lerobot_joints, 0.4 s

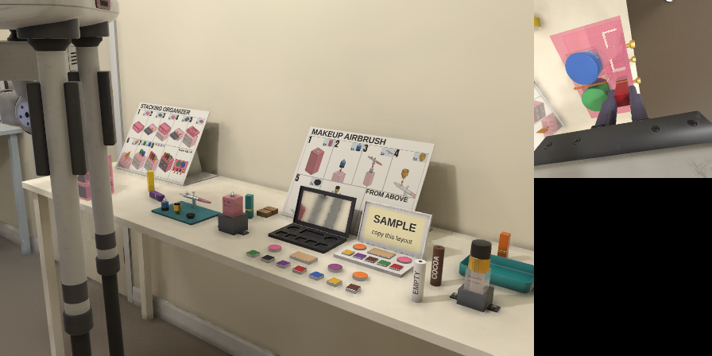R joints -64 94 86 108 85 92 -92, 711 77 984, 0 -1 -100, -73 69 -1, 20. Torso joints 684. Base. Camera -1147 -452 1364, 96 -8 -27, -8 -100 1
{"j1.pos": -63.8, "j2.pos": 93.8, "j3.pos": 86.3, "j4.pos": 108.4, "j5.pos": 85.1, "j6.pos": 91.8, "j7.pos": -91.5, "grip.pos": 18, "t1.pos": 683.7, "forward.pos": 0.0, "left.pos": 0.0, "turn_left.pos": 0.0}

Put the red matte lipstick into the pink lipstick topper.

{"j1.pos": -63.8, "j2.pos": 93.8, "j3.pos": 86.4, "j4.pos": 108.4, "j5.pos": 85.1, "j6.pos": 91.7, "j7.pos": -92.0, "grip.pos": 30, "t1.pos": 683.6, "forward.pos": 0.0, "left.pos": -0.2, "turn_left.pos": 0.0}
